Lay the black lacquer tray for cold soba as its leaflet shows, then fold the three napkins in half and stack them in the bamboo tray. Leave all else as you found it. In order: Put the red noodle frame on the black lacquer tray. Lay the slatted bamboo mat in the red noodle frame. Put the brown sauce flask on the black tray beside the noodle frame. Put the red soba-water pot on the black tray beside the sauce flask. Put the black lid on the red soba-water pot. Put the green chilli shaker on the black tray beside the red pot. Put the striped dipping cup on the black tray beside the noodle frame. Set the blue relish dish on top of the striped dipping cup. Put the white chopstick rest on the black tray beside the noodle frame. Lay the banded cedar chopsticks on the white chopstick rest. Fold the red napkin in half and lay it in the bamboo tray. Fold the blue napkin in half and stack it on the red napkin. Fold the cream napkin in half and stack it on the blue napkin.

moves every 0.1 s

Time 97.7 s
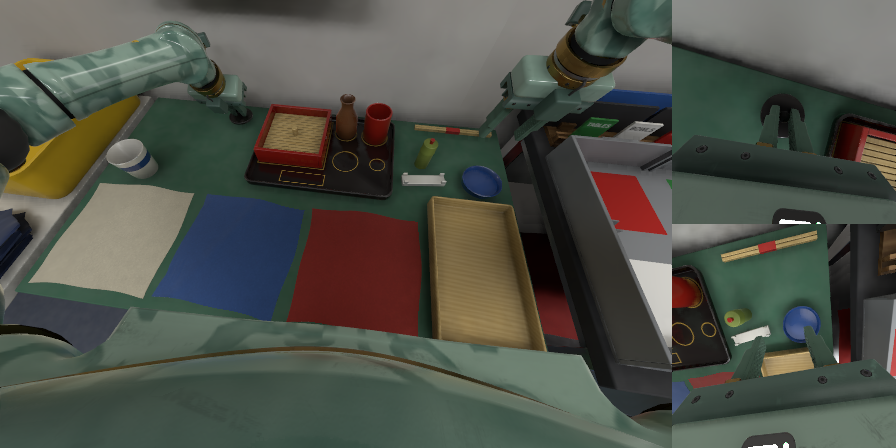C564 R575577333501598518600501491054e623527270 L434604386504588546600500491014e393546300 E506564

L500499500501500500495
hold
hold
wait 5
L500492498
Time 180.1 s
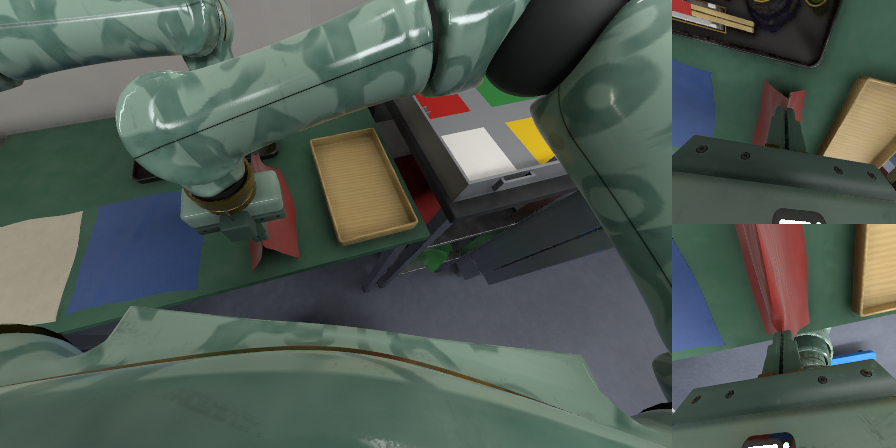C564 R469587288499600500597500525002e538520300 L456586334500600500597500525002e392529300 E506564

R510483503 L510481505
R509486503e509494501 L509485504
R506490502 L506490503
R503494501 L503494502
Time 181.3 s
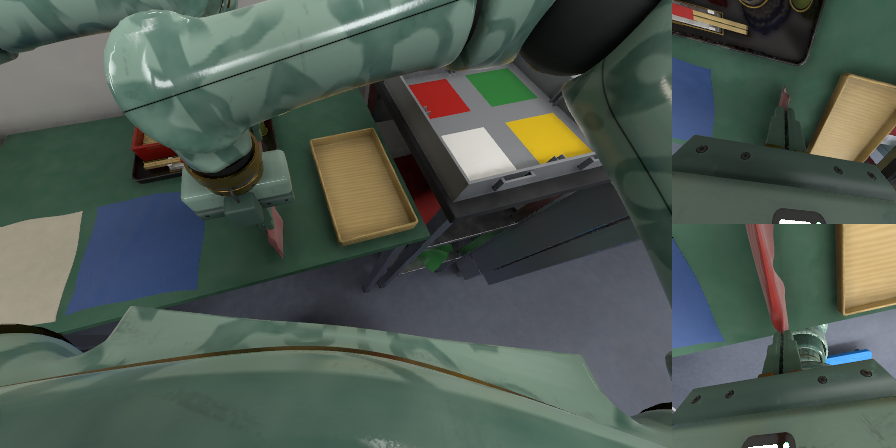C564 R472582289500600500597500525002e543516300 L460580336500600500597500525002e396525302 E506564

hold
hold
L501499500
R503500501 L503499501
R507500502 L506500503
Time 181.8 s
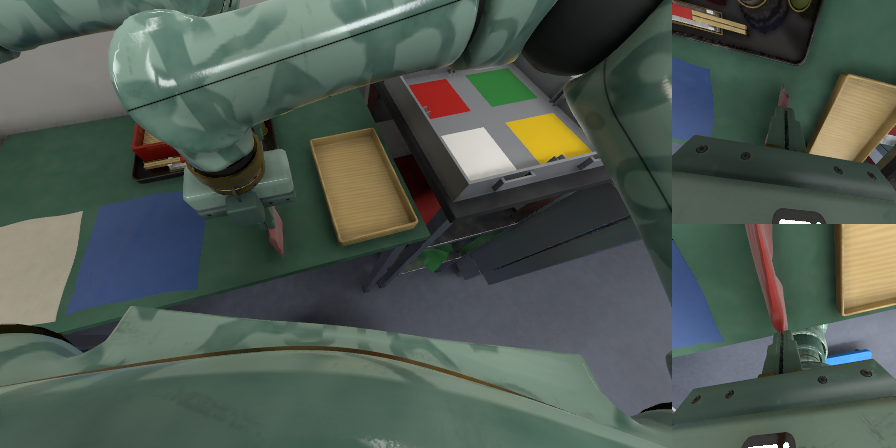C564 R473582290500600500597500525002e543516301 L461580336500600500597500525002e397525302 E506564

R512500505 L511501506
R515500507 L515500508
R516500508 L517500508
R517500508500499499500 L517500508501499500500
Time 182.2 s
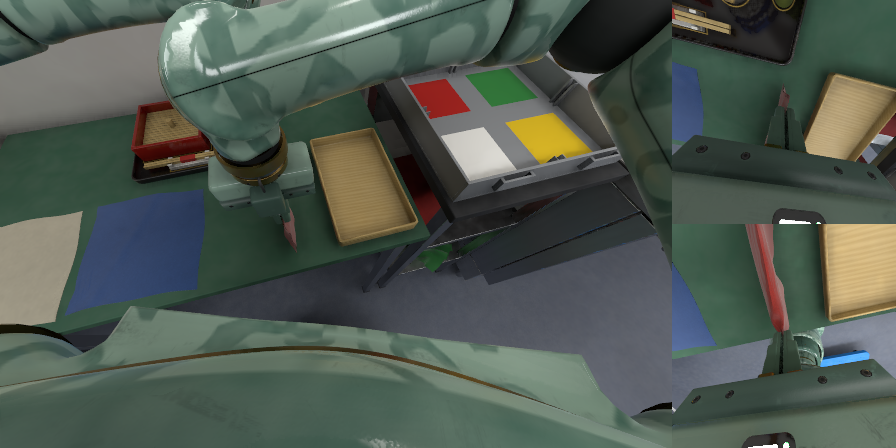C564 R479582293500600500597500525002e549516302 L467580340500600500597501525002e402525306 E506564

R517500508 L516500508
R517500508 L515500508
R517500508 L516500509
R517500508 L517500509
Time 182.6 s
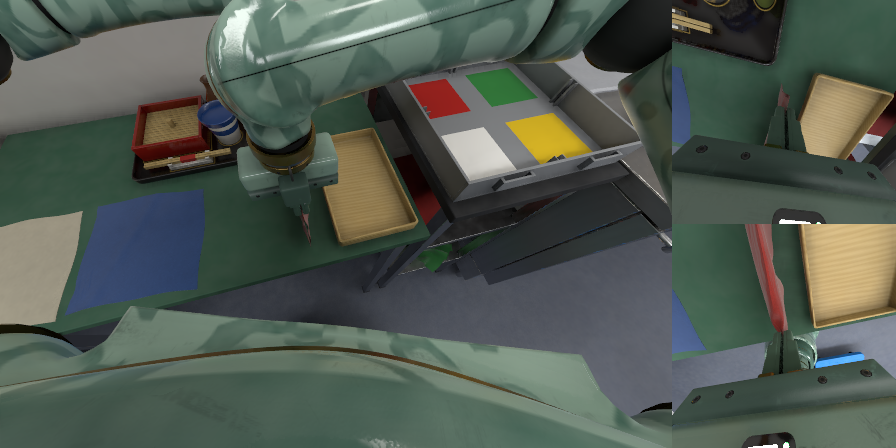C564 R486582297500600500597500526002e557517302 L474581344500600500597500526002e409525309 E506564

R517501508 L517500508500499499500
R517501507e517506501 L516500508
R517501507500499500500 L516500507
R517501507 L517501506501500500500
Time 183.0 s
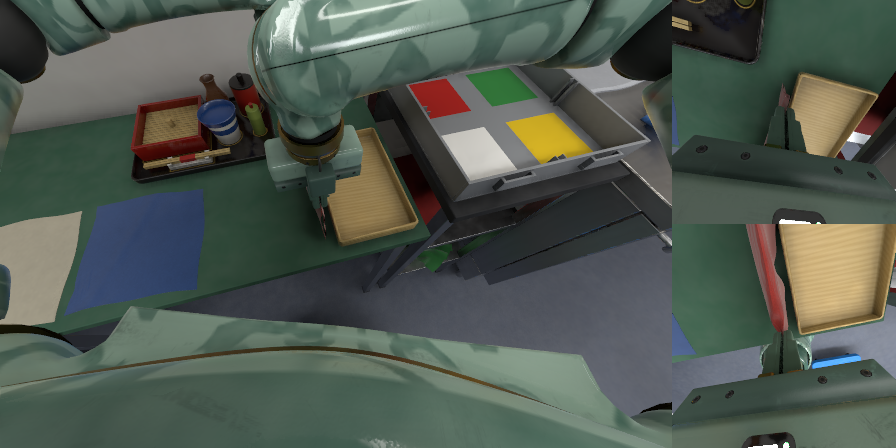C564 R493582300500600500596500527002e564518302 L481581347500600499596500527002e417525312 E506564

R517501506 L517501506
R517501505 L517502505
R518502505 L517503505
R518503504 L518503505
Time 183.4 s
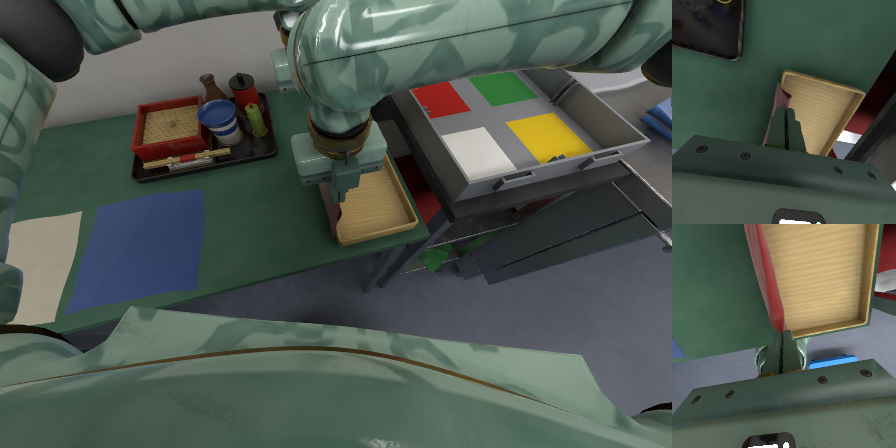C564 R501583303500600500596500527002e572519302 L489582349500600500596500527002e424526314 E506564

R518504504 L518504505
R518505504 L517505504
R517506504 L516506504
R516507504 L516507504
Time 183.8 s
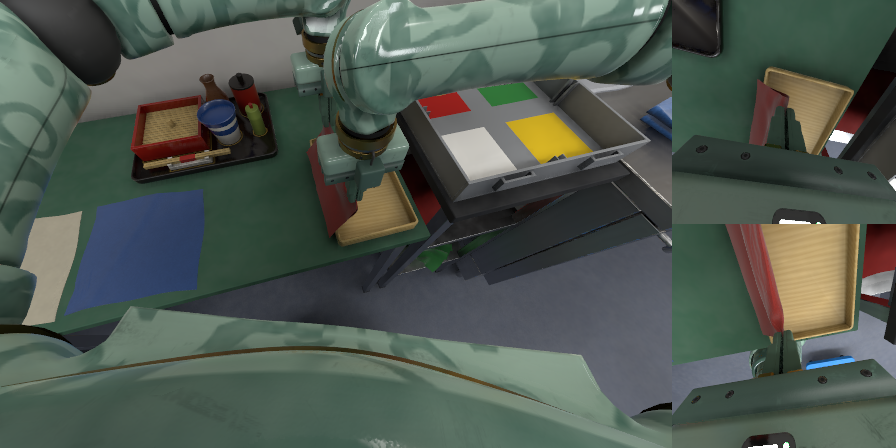C564 R508586305500600500596500527002e579521300 L496585351500600500596500527002e432527315 E506564

R516508504 L515508504
R516509504 L515508504
R515510503 L515509504
R515510503 L514511503
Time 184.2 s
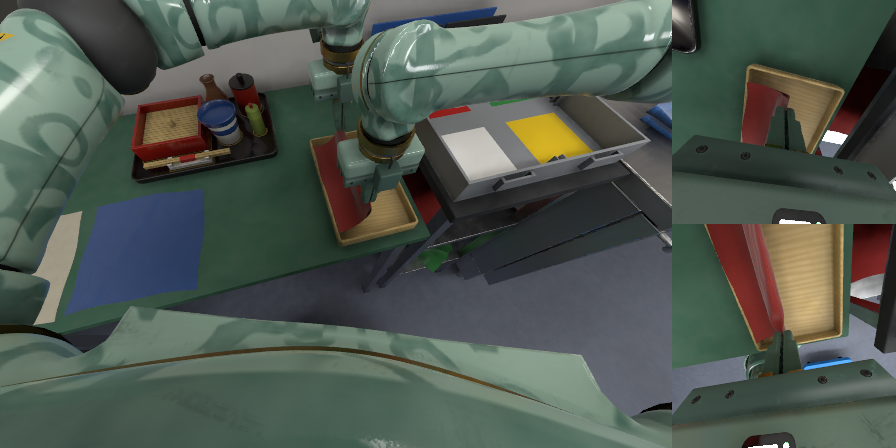C564 R515590307500600500596500527002e586525299 L502589353500600499596500527002e440530315 E506564

R514511503e512512496 L513511503
R513512503e511513496 L513511503501500500500
R513512503e511512496 L513512503
R513513503 L512513503
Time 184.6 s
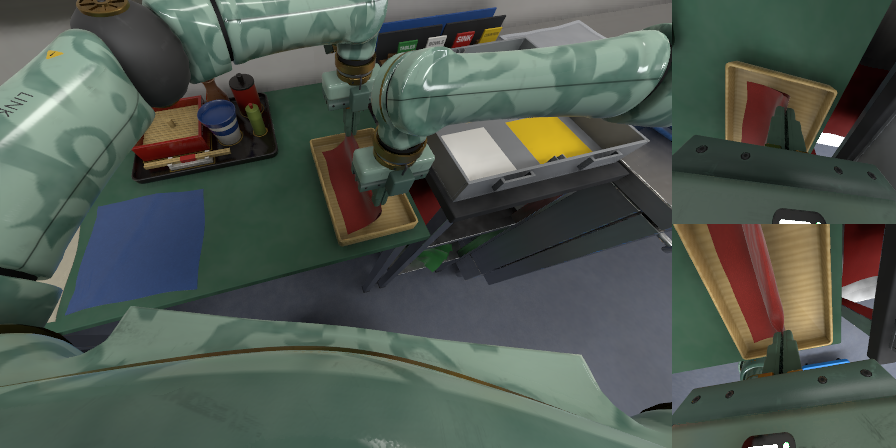C564 R521596308500600500596500527002e591530297 L508594355500600500596500527002e447534315 E506564

R512514503 L511514503
R511514503 L511514503
R511514502 L510514502
R510515502 L509514502
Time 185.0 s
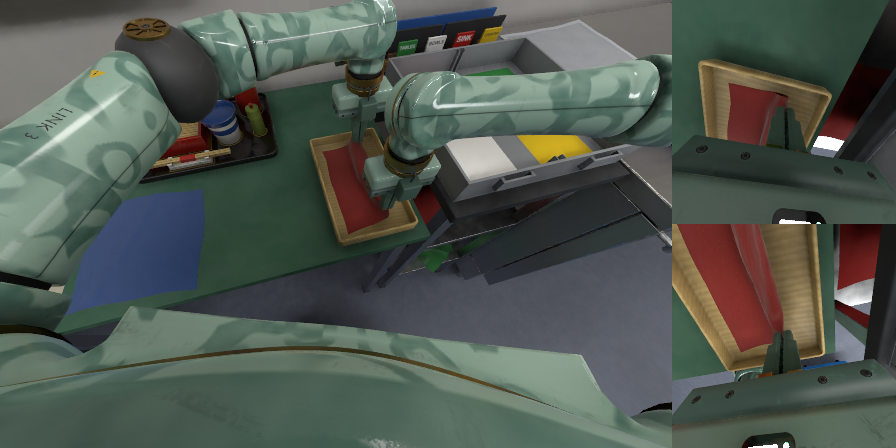C564 R526602310500600500596500527002e595535295 L513601356500600500596500527002e453538314 E506564

R508514502 L508513502
R506512501 L506512501
R504508500 L504508501
R503505500 L503504501
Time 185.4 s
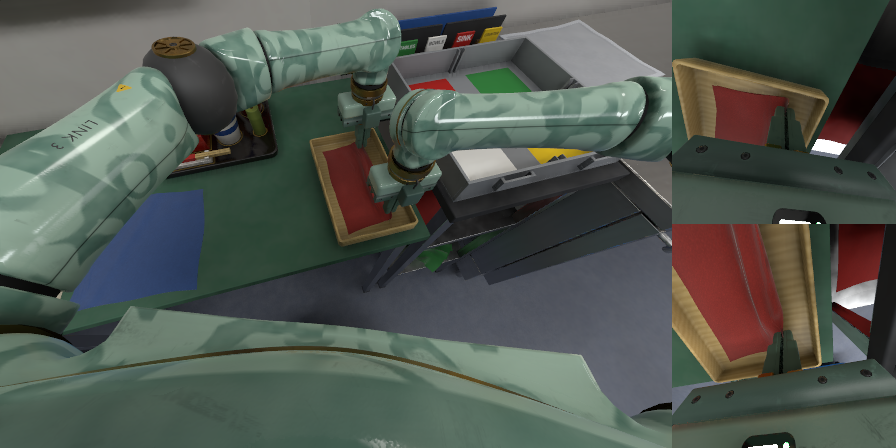C564 R528607310500600500596500527002e597538294 L515605357500600500596500527002e458541313 E506564

L502502500
hold
hold
hold
R500500499500500499510 L499499500500500500510
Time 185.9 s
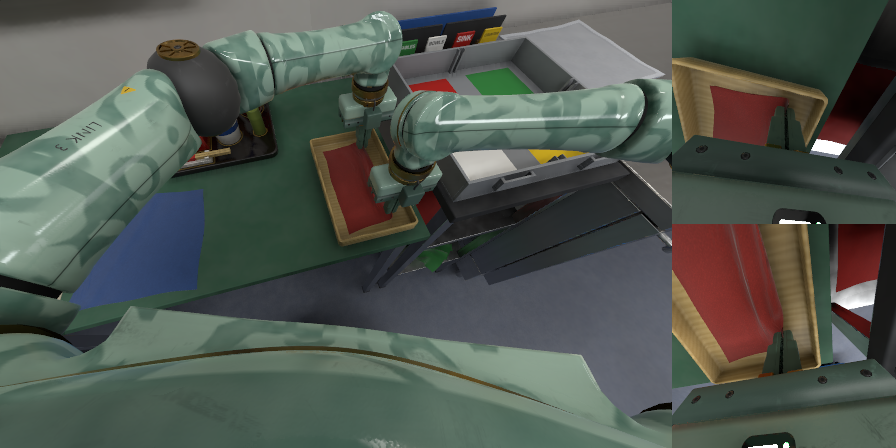C564 R529607310500600500596500527002e598539294 L516606357500600500596500527002e459542312 E506564

hold
R500499500500500500500
R500499500
R500499500500500500512 L501499499500500500512
